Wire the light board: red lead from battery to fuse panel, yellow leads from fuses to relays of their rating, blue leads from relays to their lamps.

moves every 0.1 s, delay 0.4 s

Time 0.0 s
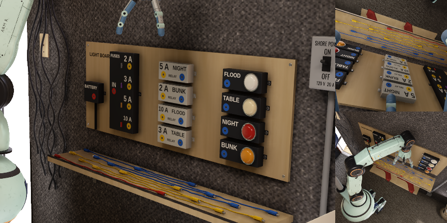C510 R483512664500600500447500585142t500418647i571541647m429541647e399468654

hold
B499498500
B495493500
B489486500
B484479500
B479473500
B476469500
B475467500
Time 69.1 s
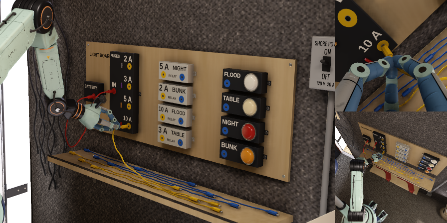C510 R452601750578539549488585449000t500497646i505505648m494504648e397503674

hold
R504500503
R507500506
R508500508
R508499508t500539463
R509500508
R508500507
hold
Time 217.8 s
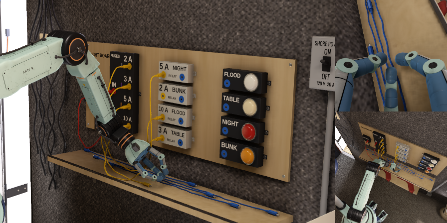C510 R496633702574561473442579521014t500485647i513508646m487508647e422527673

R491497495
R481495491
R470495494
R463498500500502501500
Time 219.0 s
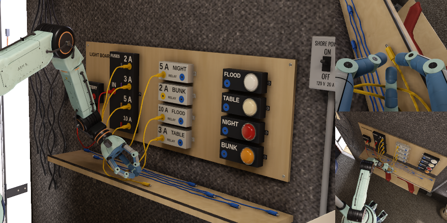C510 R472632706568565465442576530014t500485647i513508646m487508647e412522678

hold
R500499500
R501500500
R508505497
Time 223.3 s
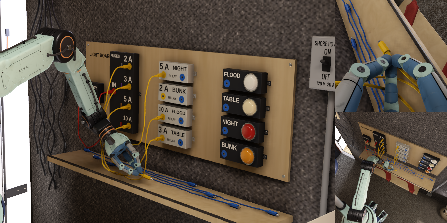C510 R475632709564567463442574534000t500494649i506504649m494504649e412526679

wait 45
R493494484499496507500t500515492i484490489m517490489
R486486467498491514500t500527481i469482473m532482472
R486474458502488518500t500539467i457475450m544475449
R489466458507486519500t500543460i454473438m546473437
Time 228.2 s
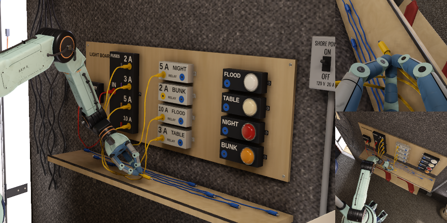C510 R475632709564567463442574534000t500494649i506504649m494504649e412526679

R494457463512485517500t500542460m546473437
R498452469516483513500
R501450478519482508500
R504452486520482503500t500541461
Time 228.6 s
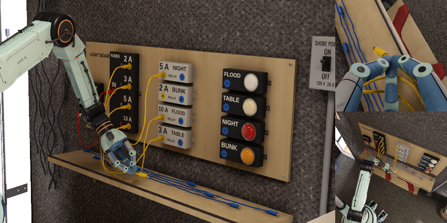C510 R470626698557577470427564526000t500496648i505504648m494504648e413510670

R508454494520483498500
R508457499519483495500
R505470502514487496500
R504482503508492497500
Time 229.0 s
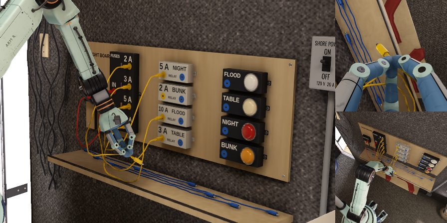C510 R469607686545589502412544516000t500496647i505504648m495504648e408483643

R505488505505495496500
R504490505504496496500
R504490503505496495500
R503490503505496495500
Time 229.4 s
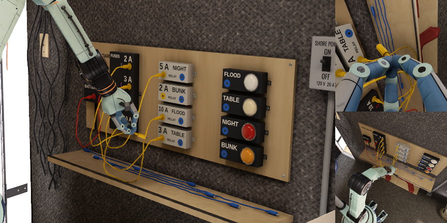C510 R471590685544583535411545507000t500497647i505504648m495504648e401473627

R503489504505496496500
R505485509506493494500
R509476517510488489500
R511471526513484486500
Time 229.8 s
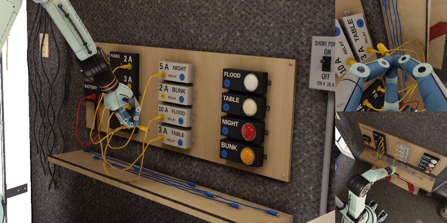C510 R473585688545578544413549503000t500497647i505504648m495504648e399472624

R511475534513484486500
R510483535511486487500
R508489532509489490500
R504495523506493494500
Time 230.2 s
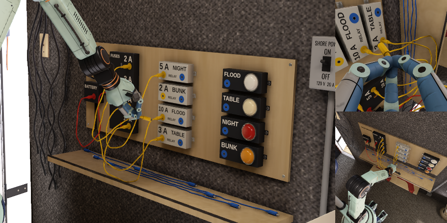C510 R475577692547567557418558499000t500497647i505504648m495504648e398471623

R501499511
R500499503501499499500
R500500500
hold
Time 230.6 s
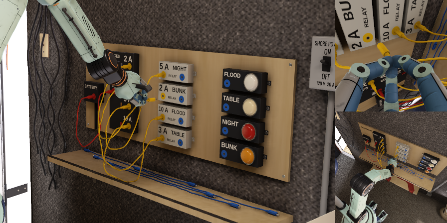C510 R479568707544548576431572494000t500497647i505504648m495504648e404474626

hold
hold
hold
hold
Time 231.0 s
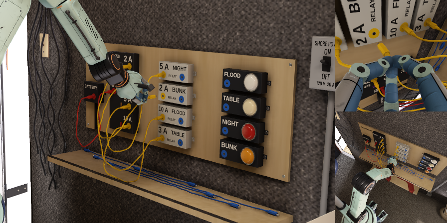C510 R479567710543545578433574494000t500497647i505504648m495504648e405475627

hold
hold
hold
hold
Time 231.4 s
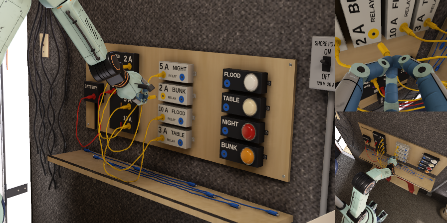C510 R479568710543545578433574494000t500497647i505504648m495504648e406475627

hold
hold
hold
hold
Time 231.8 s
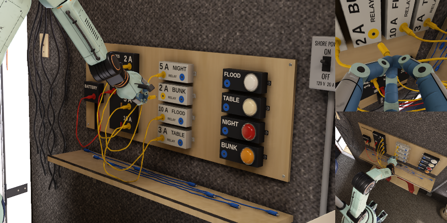C510 R479568710543545578433574494000t500497647i505504648m495504648e406475627

hold
hold
hold
hold
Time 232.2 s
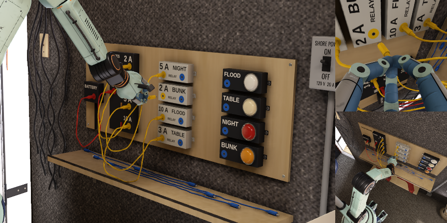C510 R479568710543545578433574494000t500497647i505504648m495504648e406475627

hold
hold
hold
hold
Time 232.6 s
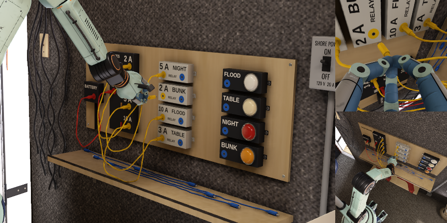C510 R479568710543545578433574494000t500497647i505504648m495504648e406475627

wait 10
R505499504500502501500
R511498509499504501500
R510499509
R507499507500502500500
R505500504500501500500
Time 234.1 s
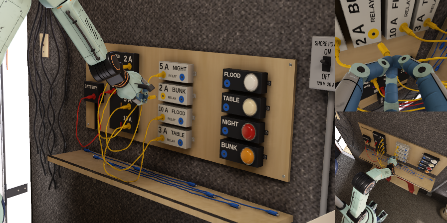C510 R479568710543545578433574494000t500497647i505504648m495504648e406475627

R503500503
R502500502
R502500501
R502500501
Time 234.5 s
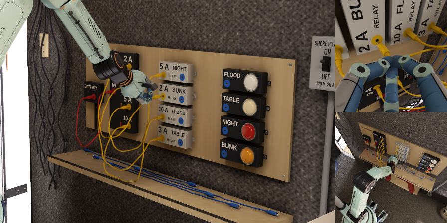C510 R483567713545546576432573496000t500497647i505504648m495504648e407476629

hold
R501500501
hold
hold
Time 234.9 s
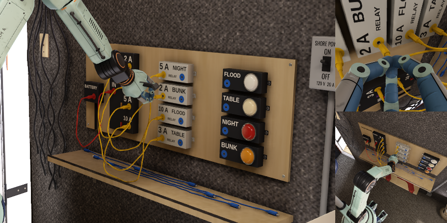C510 R484567714546547576432573496000t500497647i505504648m495504648e407477630

hold
hold
hold
hold
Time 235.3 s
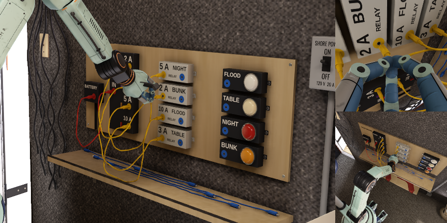C510 R485567715546547576432573496000t500497647i505504648m495504648e408477630

hold
hold
hold
hold
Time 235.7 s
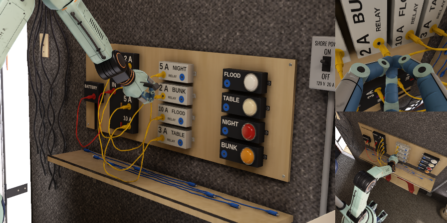C510 R485567715546547576432573496000t500497647i505504648m495504648e408477630

hold
hold
hold
R498500499
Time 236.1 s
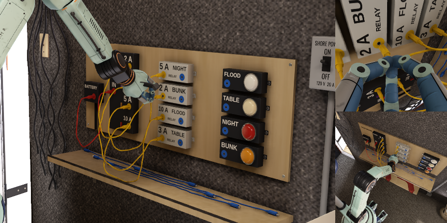C510 R485567715546547576432573496000t500497647i505504648m495504648e408477630

R496500497
hold
hold
R501500500
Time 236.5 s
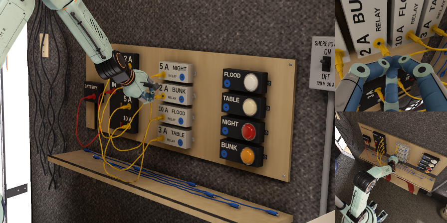C510 R485567714546547576432573496000t500497647i505504648m495504648e408477630

R502500501
R502500502
R501500502
R501500502
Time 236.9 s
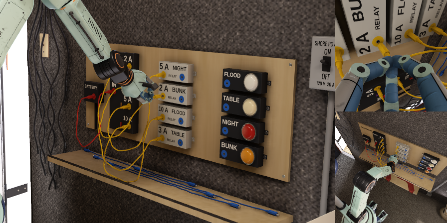C510 R484567714546546576432573496000t500497647i505504648m495504648e407476630

R502500502
hold
hold
hold
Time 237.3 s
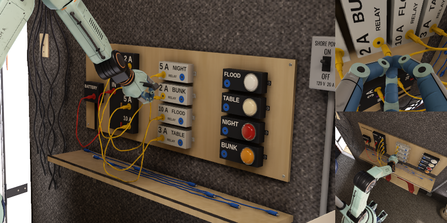C510 R484567714546547576432573496000t500497647i505504648m495504648e407477630

hold
hold
hold
hold
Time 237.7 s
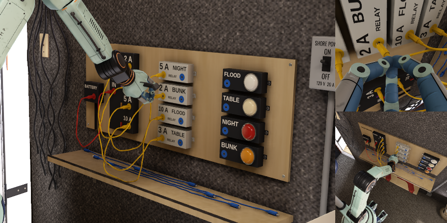C510 R485567715545547576432573496000t500497647i505504648m495504648e408477630

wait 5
R498499498
R496499496
R493500494
R492501492
R492500492
R494500494
R497500497
R499500499
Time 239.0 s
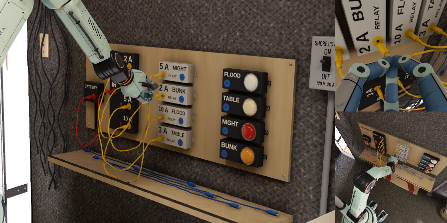C510 R483567713546546576432573496000t500497647i505504648m495504648e406476629

hold
hold
hold
hold
